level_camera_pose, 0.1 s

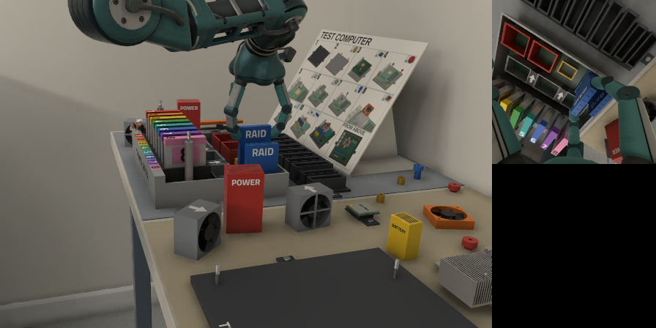R 18 219 887, -5 98 18, 33 19 -93, 115, tips 0 -116 131, 36 21 155, -35 20 154. Base. Camera 331, 1 32 95, 100 -3 0
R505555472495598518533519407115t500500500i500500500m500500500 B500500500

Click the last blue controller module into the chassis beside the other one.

R505555472495598518533519407100t500500501i483490496m517490496
